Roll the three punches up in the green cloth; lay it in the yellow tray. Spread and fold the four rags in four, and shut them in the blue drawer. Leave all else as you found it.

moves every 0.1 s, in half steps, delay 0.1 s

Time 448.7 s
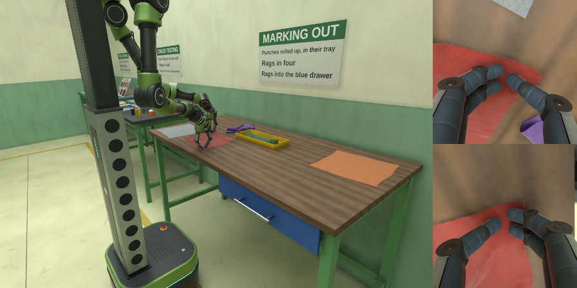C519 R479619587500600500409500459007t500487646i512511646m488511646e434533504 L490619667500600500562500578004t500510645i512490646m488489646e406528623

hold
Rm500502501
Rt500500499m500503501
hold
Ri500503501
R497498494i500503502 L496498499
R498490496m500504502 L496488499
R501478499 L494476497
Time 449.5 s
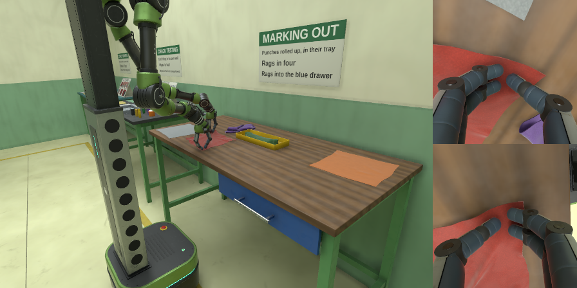C519 R479619586500600500409500459008t500487645i512512647m488512647e433533503 L490619668500600500562500578004t500510645i512490646m488489647e406528623

R504466504t500500501m500501501 L493464496
R519462515i500499499m500499499 L481462488t500503501i500498501m500499500
R538468530m500498499 L466468477
R538480530 L469480477i500499500
L480490484t500501500
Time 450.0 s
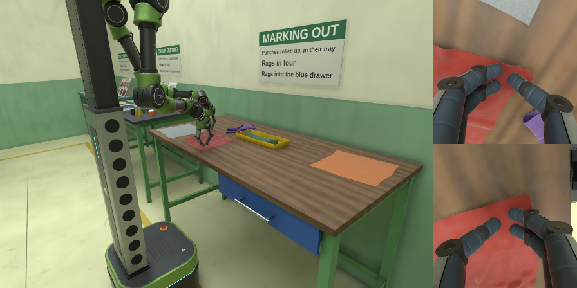C519 R483613589500600500409500459008t500487646i512512647m488513647e434533506 L486613665500600500562500578008t500513646i512488647m488488647e399531620

hold
hold
R500498500
R499498499
R506498505 L491496495
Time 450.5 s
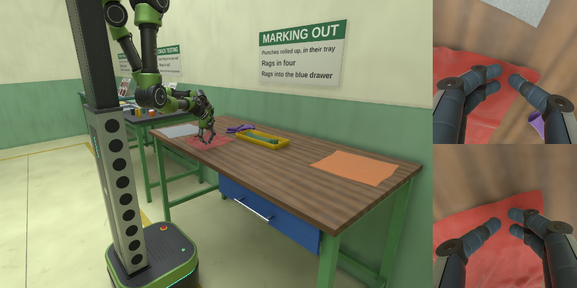C519 R485613590500600500409500459008t500487646i512512647m488512647e434534507 L486612664500600500562500578008t500513645i512488646m488488647e398531619

R518496513 L484496488
R538494530 L471494479
R556490543 L458492469
R567488551 L449490464
R573488556 L445488460
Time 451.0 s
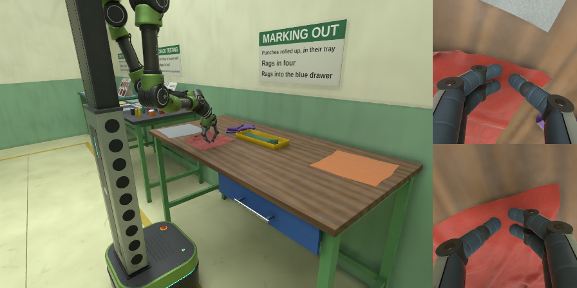C519 R492612596500600500409500459008t500487646i512512647m488512647e437535515 L480611660500600500562500578008t500513645i512488646m488488647e391533616

R575488558 L442488457
R575488558 L441490454
R575494555 L438496449
R573500554 L437502445
R570506551 L431508439
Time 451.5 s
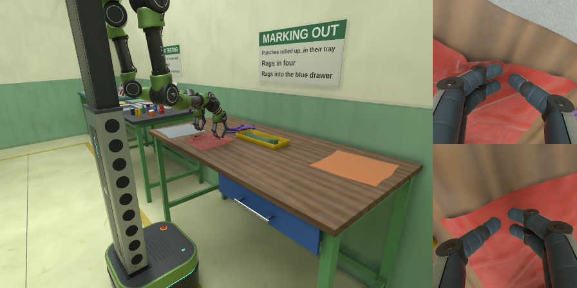C519 R507610608500600500409500459008t500487646i512512647m488512647e446535530 L469610651500600500562500578008t500513645i512488646m488488647e377535611

R569508549 L429512435
R567510548 L429514435
R566512547 L431514436
R554516539 L441516446
R539518528 L456520459
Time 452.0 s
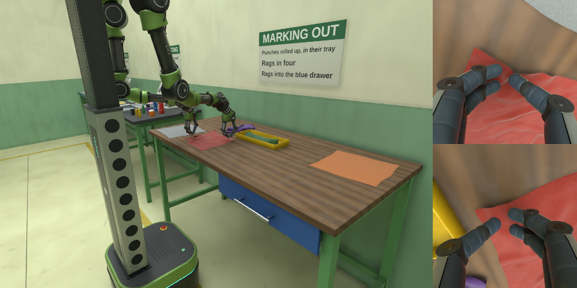C519 R520613618500600500409500459008t500487646i512512647m488512647e456531544 L456613638500600500562500578008t500513645i512488646m488488647e363534607

R523522516 L473522476
R510524509 L488526486
R503524503 L495524493
R500518500 L497520497
R499512499 L499512499
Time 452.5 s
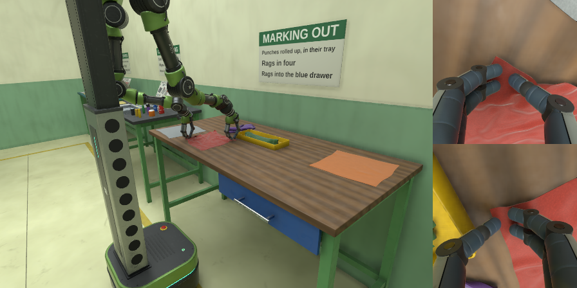C519 R524618620500600500409500459008t500487646i512512647m488512647e460529548 L452618635500600500562500578008t500513645i512488646m488488647e361534607

hold
hold
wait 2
R499500499 L499500499
R499502499 L499502499
R499504499
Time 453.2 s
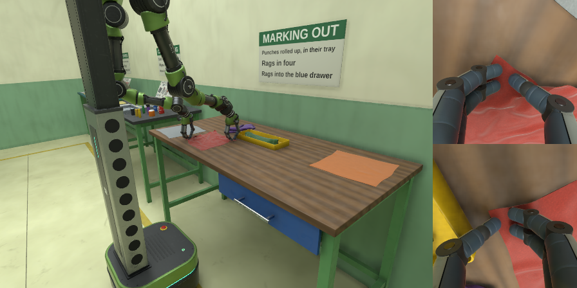C519 R523619620500600500409500459008t500487646i512512647m488512647e460529549 L452619635500600500562500578008t500513645i512488646m488488647e361534607

L499502499
R500504497 L497502497
R500502497 L493504496
R503502497 L487504493
R506502497 L481504494
R507502495 L477504492
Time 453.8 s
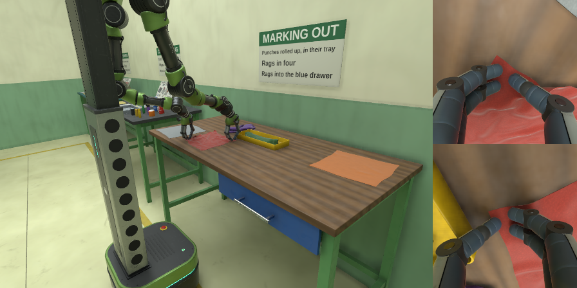C519 R524619620500600500409500459008t500487646i512512647m488512647e461529549 L452619635501600500562500578007t500513645i512489646m488488646e360534607

R508500497m500500499 L473502491i500499501
R508500497 L471502490
R508502497t500499500 L471502490i500498501m500499501
R508500497 L476502491
Rm500500501 L480504492
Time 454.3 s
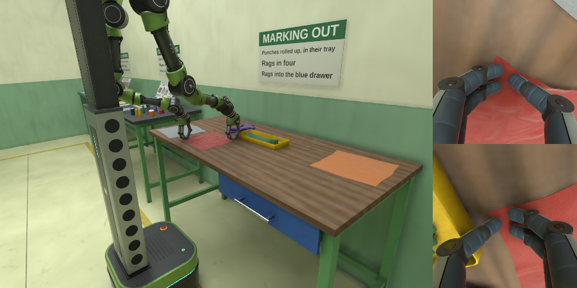C519 R525619620500600500409500459007t500488645i512512647m488512646e462528550 L447619633501600500562500578007t500513645i512489646m488489646e355533606

L484504494i500497501
R503500497 Lm500498501
hold
Rt500498501 Li500497501m500497501
hold
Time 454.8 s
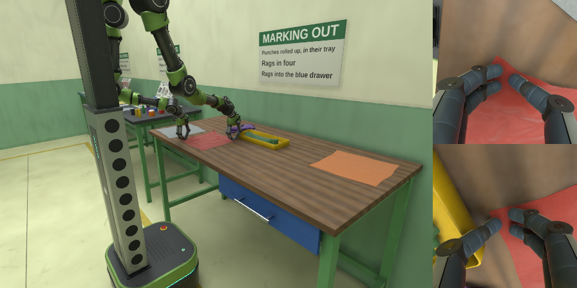C519 R526619620500600500409500459007t500488645i512512647m488512647e462528550 L445619632501600500562500578007t500513645i512489646m488489646e354533606

Li500496502
Rt500497501i500501500m500502500 L496502499t500502501i500495502m500495501
R499496499t500497500 L496498499i500494502
R499488499t500497500i500501500 L496490499m500495501
R494476497t500494500i500504500m500504500 L499478501t500504500i500491501m500493501
R490466493500498500500t500498500i500502500m500502500 L504468504500502500500t500501500i500495501m500499500
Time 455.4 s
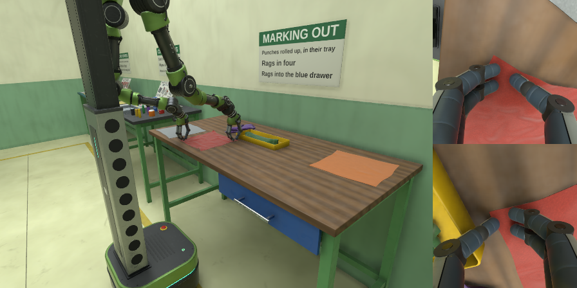C519 R526618620500600500409500459013t500483646i512514647m488514647e461529549 L445618633500600500562500578015t500515646i512483648m488484647e353533606

R475464485500494500500t500496500i500506500m500505500 L519466512500506500500t500505499i500496499m500496499
R459472476500488500500t500499500i500502500m500502500 L533472520500512500500t500501499i500502499m500501499
R446480467500484500500t500495500i500506500m500506500 L548478528501516499500t500506500i500497499m500495500
R439484463500482500500t500499500i500502500m500502500 L555484532501518499500t500502500i500500499m500499500
R438486462500482500500t500494500i500507500m500507500 L558486534500518500500t500507500i500494500m500493500
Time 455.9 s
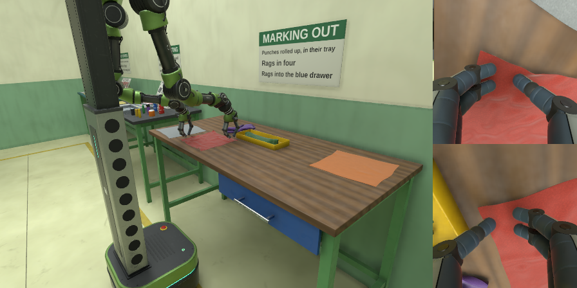C519 R519612615500600500412500453024t500479646i512519647m488520647e454532540 L452613637501600500568500573023t500520646i512480647m488480647e358534606

R435486462500482500500t500499500i500502500m500501500 L560486536500518500500t500502500i500499500m500499500
R435488462500482500500t500493500i500507500m500507500 L558486534500518500500t500507500i500493500m500493500
R435488462500482500500t500499500i500501500m500501500 L558486534501518499500t500501500i500498500m500499500
R440488464500484500500t500494500i500506500m500506500 L551488530501516499500t500506500i500494500m500494500
R451490471500486500500 L541490527501514499500
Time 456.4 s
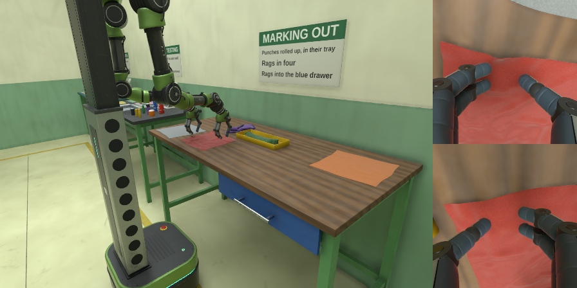C519 R506610608501600500418501442034t500474646i512525647m488525647e444535528 L463610644500600500576500564034t500526646i512475647m488475647e369535608

R467492480 L528492517i500496500
hold
R491498495
L501498501
hold
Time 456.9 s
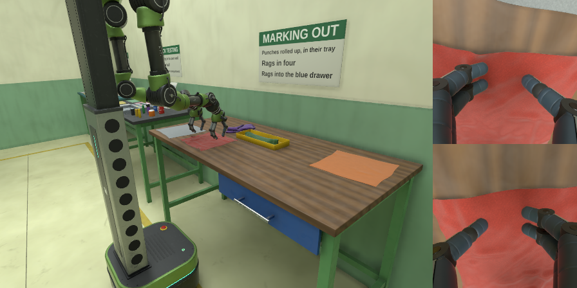C519 R502609605501600500421500439041t500470646i512529647m488528647e442535524 L467610646501600500579499561041t500530646i512471647m488472647e372535609

hold
R494510497501498501500i500501500m500501500 L506508497t500501500m500499500
R490520493t500499500 L514520497499500501500i500499500
R487534491 L521532495
R485540489m500501500 L524538495t500501500m500499500
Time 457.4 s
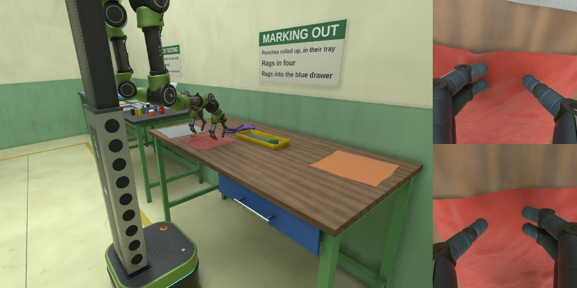C519 R501612605500600500421500438042t500469646i512529647m488529647e442535523 L469612646500600500579500561043t500530646i512471647m488471647e375535610

R488540492 L520536496
R491532495 L510530498
R494522497 L504522498
R496516499 L499516499
L499510499
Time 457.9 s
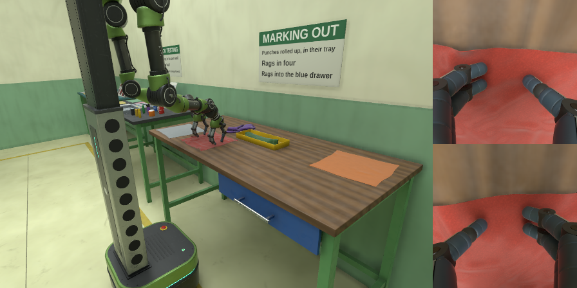C519 R500618604500600501421500438043t500469646i512529647m488530647e442535524 L471618646500600499579500561044t500531646i512470647m488470647e379535611

hold
R499500499499500501500
L499500499501500501500
hold
hold
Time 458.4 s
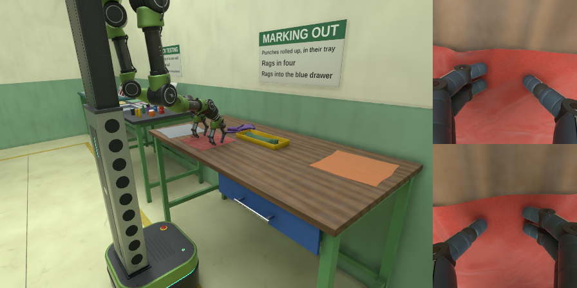C519 R500619604499600500421499438043t500469646i512529647m488530647e442535524 L471619646500600500579500561044t500531646i512470647m488470647e379535611

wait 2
R499502499 L499500499
R499504499 L499504499
R500506500 L499506499
R499508499 L499508499
hold
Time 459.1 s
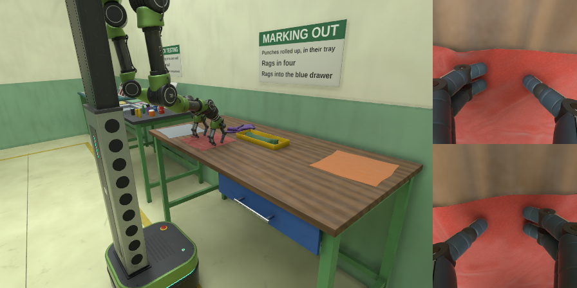C519 R500619604499600500421500438043t500470646i512530647m488530647e442535524 L471619646499600500579500561044t500531646i512470647m488470647e380535611

Rt500499500 L499506499
R499506499500500500500
hold
Rt500499500
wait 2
Rt500502500i500498500m500498500 L499504499t500497500i500502500m500502500
R500506500t500507499i500495499m500494499 Lt500492498i500506499m500506499
R500504500t500512497i500491498m500491498 L500504500t500487497i500510498m500510498
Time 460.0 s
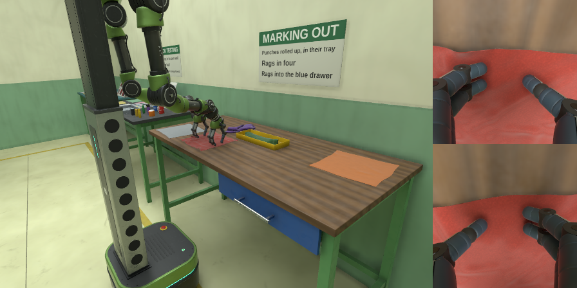C519 R500619604499600500421500438042t500470645i512529647m488530647e442535525 L471619646499600500579500561043t500530645i512470647m488470647e380535611

Rt500512497i500490498m500490498 Lt500488497i500510498m500510498
R499504499t500513497i500489498m500489498 Lt500488497i500511498m500511498
Rt500507498 L499502501t500494499i500507499m500507499
R500502500t500502500i500496500m500496500 Lt500498500i500503500m500503500
R499502499t500499502i500499501m500499501 L500502500t500512504i500491503m500491503
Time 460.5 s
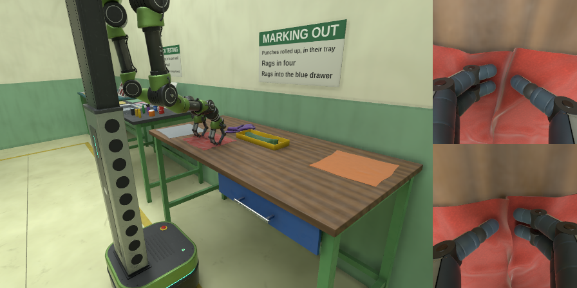C519 R500620604499600500421499438014t500486642i512517644m488517644e442535525 L472620646499600500579501561014t500514642i512484644m488483644e380535611

R500504500t500497503i500502502m500502502 Li500489503m500489503
R499500499 L499500499i500488503m500488503
R499500499t500499501i500500501m500500501 Lt500507502i500490502m500490502
Lt500506501
Ri500499500m500499500
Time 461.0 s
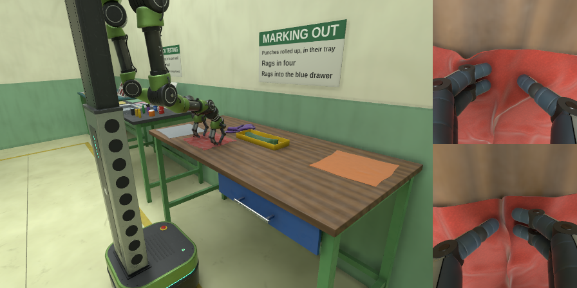C519 R500619604499600500421500438015t500484644i512517645m488517645e442535525 L472619646500600500579500561035t500525645i512474647m488474647e380535611

hold
Ri500500501
Rt500499501m500501501 Li500497501m500497501
Rt500501500i500499500m500499500 L496504499
R499504499t500508497i500493498m500493498 Li500498501m500498501
Rt500516493i500487495m500487495
Rt500517492i500486495m500486495 Lt500501501i500499501
R500502500t500513494i500489496m500489496 L496506499m500499501
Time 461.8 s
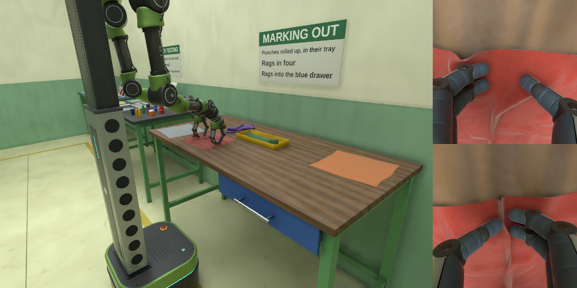C519 R500620604499600500421499438000t500494640i512508643m488509643e442535525 L472619646499600500579500561038t500528645i512473647m488473647e380535611

R499502499i500491497m500491497 Li500500501
R499504499 L496506499
R499506499t500510496m500491497 L496504499t500501500
Ri500491497 Lt500499500m500499500
Rm500491497 Li500501500
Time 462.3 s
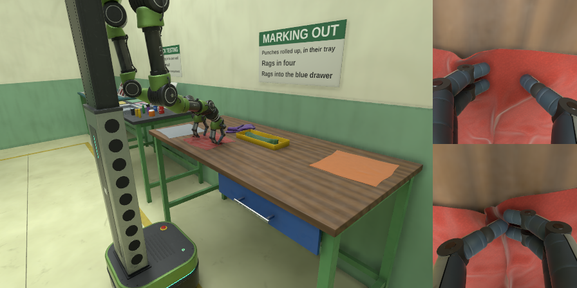C519 R500620604500600500421500438000t500495640i512507643m488507643e443535525 L472619646500600500579500561037t500528646i512474647m488474647e380535611

Rt500511495m500490496 L497506500m500500499
R499504499i500490496
hold
Lm500501500
Lt500499499
Rm500489496 L496504499
Li500501499
hold
hold
L499504499
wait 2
R499504499 Lt500500501i500500501
hold
L497506500
Ri500489496 L497506500
L497504500
Li500501500
Rt500512494
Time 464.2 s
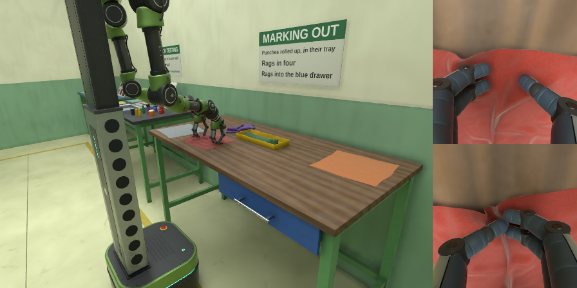C519 R500620604499600500421500438000t500495641i512507644m488507644e443535525 L472619646500600500579500561034t500526645i512475647m488475646e380535611

hold
Rm500489495
Lt500501500
hold
L499506499
hold
L499504499
Lt500502500
hold
hold
Lt500501501
hold
hold
hold
hold
Lt500502501
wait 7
R499504499 Li500500501
hold
Lt500503500
hold
hold
hold
Lt500501500i500499500
hold
Lt500500501
hold
hold
hold
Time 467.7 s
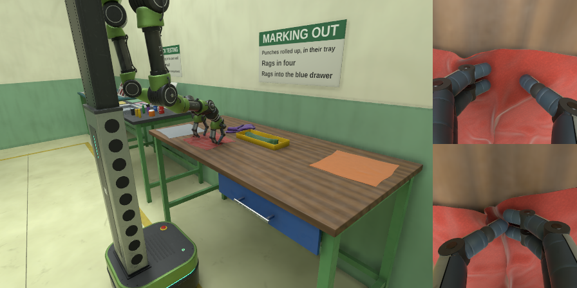C519 R500620604499600500421500438000t500495641i512507644m488507644e443535525 L472619646500600500579500561035t500527646i512475647m488475647e380535611

hold
Lt500500499
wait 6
Lt500499501
R499506499
hold
R499504499
L496506499
hold
hold
L499500499t500501500i500499500m500499500
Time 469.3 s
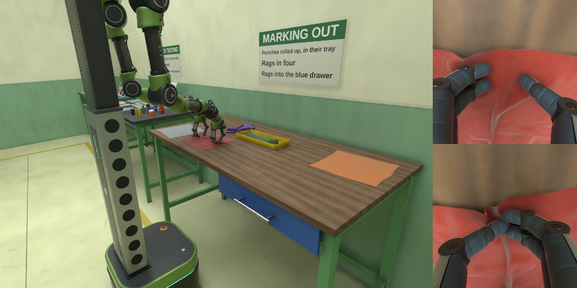C519 R500620604499600500421500438000t500495641i512507644m488507644e443535525 L472619646500600500579500561035t500527646i512474647m488475647e380535611

Li500498500m500498500
L496498499t500502500
L497496500t500503500i500497500m500498500
L499494499t500503500
L499492499t500503500i500497500m500497500
Li500499500m500498500
Lt500502500i500498500m500497500
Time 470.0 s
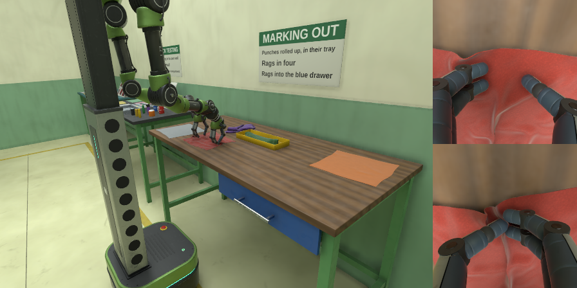C519 R500620604499600500421500438000t500495641i512506644m488507644e443535525 L472618646499600500579500561042t500530646i512471647m488471647e380535611

hold
L499500499t500503500i500497500m500497500
Lt500502500
hold
L499500499
L499502499
L499506499
L499508499
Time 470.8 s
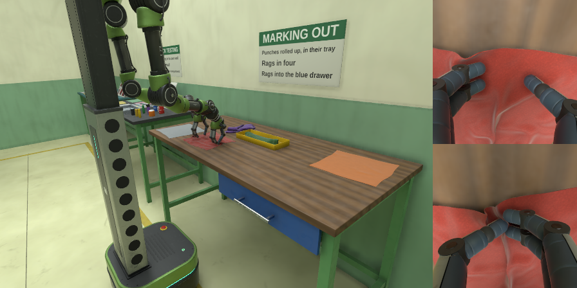C519 R500620604499600500421500438000t500495641i512506644m488507644e442535525 L471618646499600500579500561048t500533646i512468647m488468647e380535611

L499508499
hold
hold
hold
hold
L499504499
hold
L499506499
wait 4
Lt500498499i500501500m500501500
L499504499t500494499i500504500m500504500
Lt500491498i500506499m500507499
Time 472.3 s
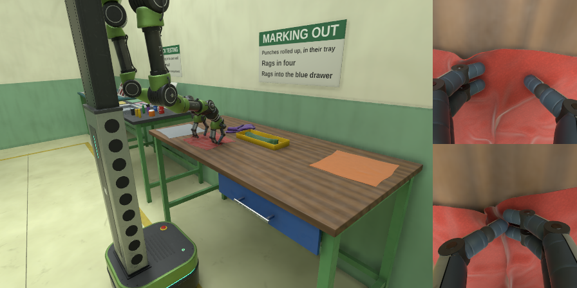C519 R500620604500600500421500438000t500495641i512506644m488507644e443535525 L471619646499600500579501561047t500532645i512468646m488468646e380535611

Li500506499
L500504500t500492498i500508499m500508499
Lt500496500i500505500m500505500
L499504501t500499500m500503500
L499504501t500501501m500501501
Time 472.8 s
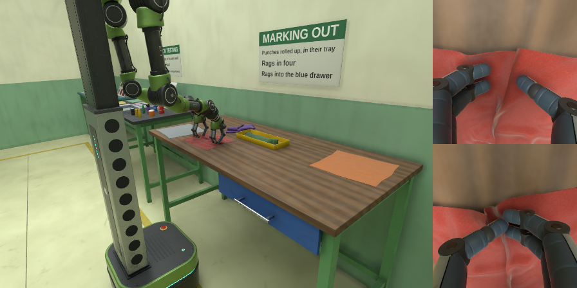C519 R500620604499600500421500438000t500495641i512506644m488507644e443535525 L471619646499600500579501561028t500521643i512476645m488476645e380535611

Lt500501501i500500501
Lt500502501m500500501
L499506501t500502501i500499501m500499501
Lt500504501i500498501m500498501
L499506501t500505501i500497501m500497501
Lt500506501
L497504500i500497501m500497501
Lt500505501i500497501m500497501
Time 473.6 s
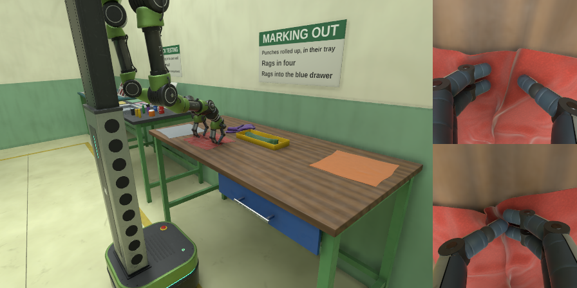C519 R500620604500600500421500438000t500495641i512506644m488507644e443535525 L472619646499600500579500561034t500526645i512475646m488475646e380535611

L497506500t500503501i500499501m500498501
Lm500499501
Lt500497500i500502500m500502500
L497506500t500494499i500504499m500505499
Lt500489497i500508498m500508498
Lt500488497i500509498m500509498
L500504500t500488497i500510498m500510498
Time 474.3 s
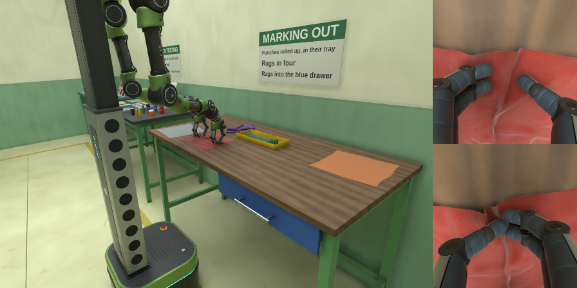C519 R500620604499600500421500438000t500495641i512506644m488507644e443535525 L472619646500600500579500561024t500520643i512479645m488480645e380535611

Lt500493498m500507499
L500502500t500498500i500503500m500503500
L500504500t500502502i500500501m500500501
Lt500504503i500498502m500498502
Lt500504502
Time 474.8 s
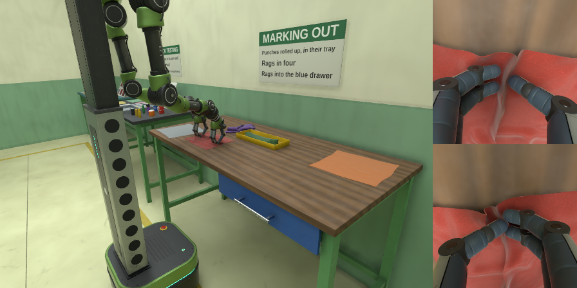C519 R500620604499600500421500438000t500495641i512506644m488507644e443535525 L472620646499600500579500561010t500513643i512486644m488486644e381535612

L499506499t500504502i500498502
hold
Lt500504502m500498502
L497506500t500505502i500496502m500496502
Lt500507502i500494502m500494502
Li500494501m500493501
Lt500507501i500493501m500493501
L496506499t500507502i500493502m500493502
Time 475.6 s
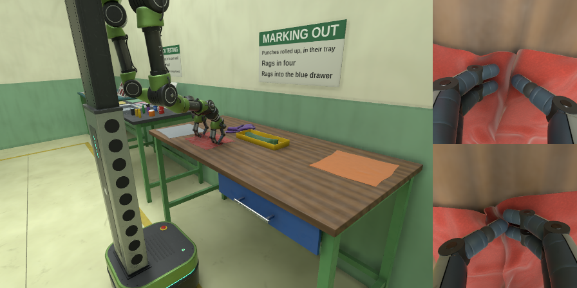C519 R500620604499600500421500438000t500495641i512506644m488507644e443535525 L472619647500600500579500561017t500518644i512483645m488483646e381535612

Lt500505502i500495502m500496502
Li500497501m500497501
Lt500498500i500501500m500502500
L497506500t500494498i500505499m500505499
Lt500489497i500508498m500508498
Lt500489496i500509497m500509497
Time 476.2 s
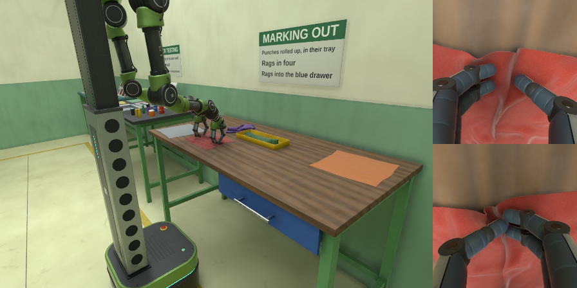C519 R500620604499600500421500438000t500495641i512506644m488507644e443535525 L472619647500600500579500561017t500517644i512483646m488483646e381535612

L500504500t500488495i500510497m500510497
L500504500t500493497
Lt500497500i500503500m500503500
L499504499t500501501i500500501m500500501
Lt500502502i500498502m500499502
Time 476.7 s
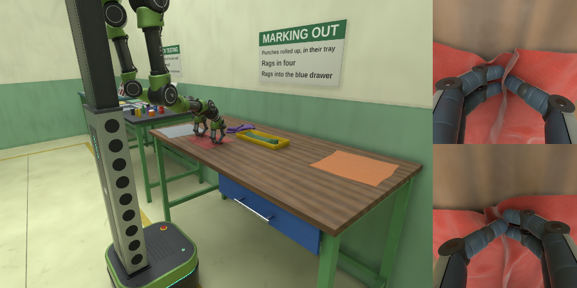C519 R500620604499600500421500438000t500495641i512506644m488507644e443535525 L472620647500600500579500561000t500508642i512491644m488491644e381535612

L499506499t500503502m500498502
Lt500504502i500497502m500497502
Lt500504502
L499506499i500497502
Lt500504502i500496502m500496502
L499506499i500497502m500497502
L499506499t500500501i500500501m500500501
Lt500497499i500502500m500503500
L497506500t500496499
Lt500493497i500505498m500506498
hold
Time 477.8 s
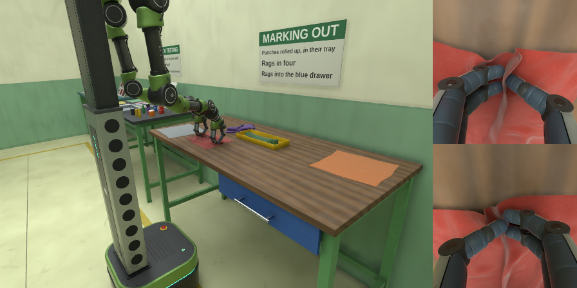C519 R500620604499600500421500438000t500495641i512506644m488507644e443535525 L473620647500600500579500561000t500509643i512491644m488492645e381535612

Lt500490495i500508497m500508497
L500504500t500489495i500509497m500509497
L500506500t500486493i500511496m500511496
Lt500485492i500512495m500512495
hold
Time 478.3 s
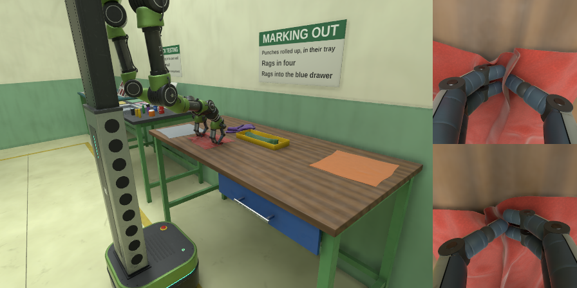C519 R500620604500600500421500438000t500495641i512506644m488507644e443535525 L473620647500600500579500561000t500508643i512493644m488492644e382535612

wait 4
L497504500
hold
hold
hold
R499500499 L497502500
R499496499 L497496500
R499490499 L497490500
R499482499 L497482500
R500474500t500513494 L499474499
R499466501 L499466499
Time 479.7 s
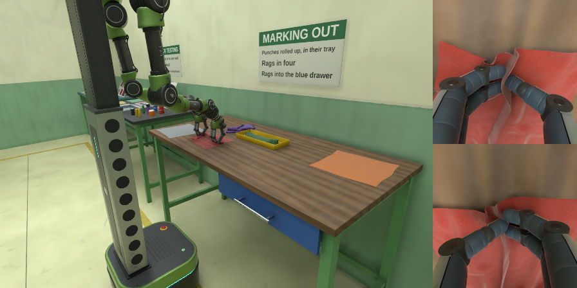C519 R501618604499600500421500438000t500495641i512506644m488507644e442535524 L473618647499600500579500561000t500507642i512493644m488492644e381535612

R502462504i500489495 L500462497
R505458507m500488495 L500458497m500512495
R507462507 L500464497
R506470505i500488495 L499470499
R503480503t500513493
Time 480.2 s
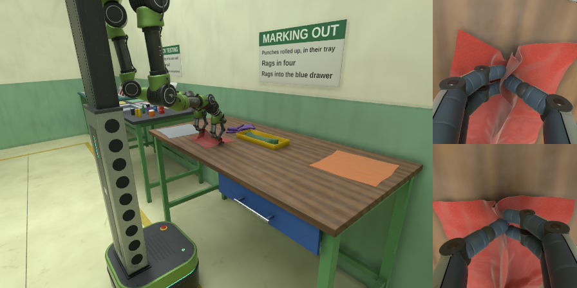C519 R501611605499600500421500438000t500495642i512507644m488507644e442535524 L473611647500600500579500561000t500507642i512493644m488493645e379535611

hold
hold
L499498499
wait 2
R503488503 L501490501
R507476507 L504478504
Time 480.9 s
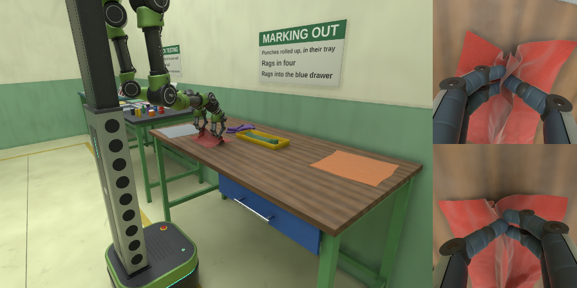C519 R502609605499600500421500438000t500495642i512506645m488507644e442535524 L473609647499600500579500561000t500507642i512493644m488493645e379535611

R515460511 L510464507
R519448515 L515452511
R523438516 L516444512
R526434519 L518442513
R528434520 L520442516
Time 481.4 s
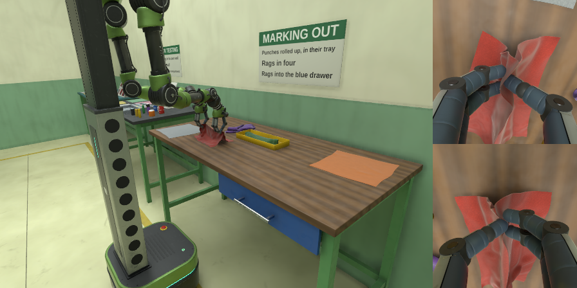C519 R505601608499600500421500438000t500495642i512506645m488507644e444535526 L476602649500600500579500561000t500507642i512493644m488493645e380535612

R531436523 L523442519
R534438523 L528442523
R535440524 L528444523
R529448521 L525452520
R523458516 L520462516
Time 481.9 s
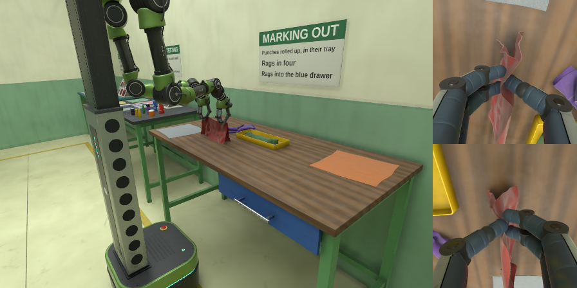C519 R512589613499600500421500438000t500495642i512506645m488507644e448534532 L481591653500600500579500561000t500507642i512493644m488493645e386534614

R513474509 L512476511
L506486505
L500494500
hold
hold
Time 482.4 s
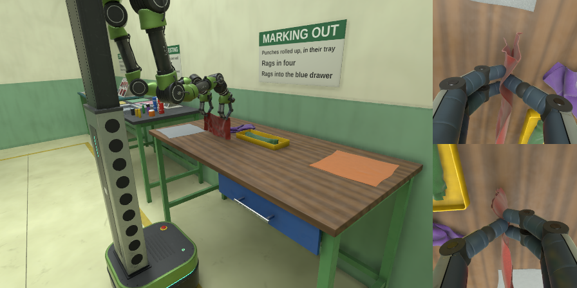C519 R514584615499600500421500438000t500495642i512506645m488507644e449534534 L483587655499600500579500561000t500507642i512493644m488493645e388534614

hold
hold
hold
hold
R499498499
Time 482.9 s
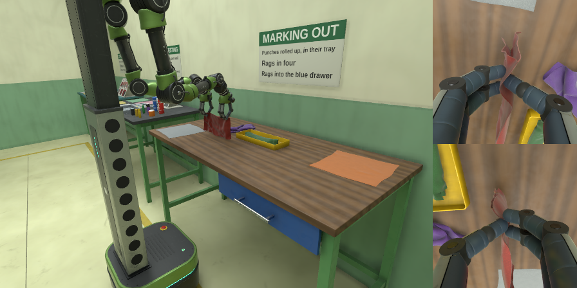C519 R514584615499600500421500438000t500495642i512506645m488507644e449534534 L483587655499600500579500561000t500507642i512493644m488493645e388534614

hold
hold
hold
hold
hold
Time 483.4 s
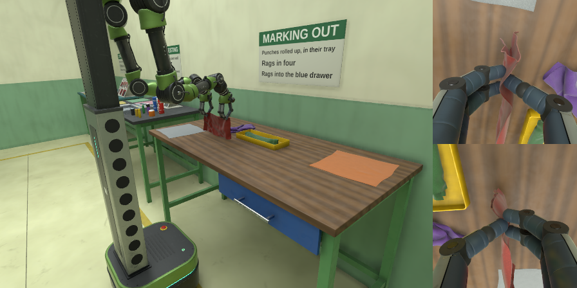C519 R514584615499600500421500438000t500495642i512506645m488507644e449534534 L483587655499600500579500561000t500507642i512493644m488493645e388534614

hold
hold
R491504495501500499500 L491504495501500499500
R484510488503500497500 L484510488503500497500
R471520479505500494500 L472518480505500494500
